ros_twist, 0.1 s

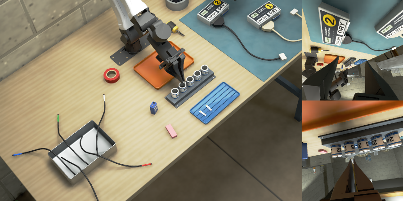R 364 -311 77, 85 -1 -53, 1 100 0, 6. L 220 73 129, 32 -51 -80, 93 31 17, 75. Camera 1232 -1024 1538, -49 32 -81, 66 75 -10

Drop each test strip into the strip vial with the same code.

right_twist: {linear: {x: 0.002, y: -0.004, z: -0.014}, angular: {x: 0.00, y: -0.03, z: -0.01}}
right_gripper: {position: 0.004}
left_twist: {linear: {x: 0.000, y: 0.000, z: 0.000}, angular: {x: 0.00, y: 0.00, z: 0.00}}
left_gripper: {position: 0.075}
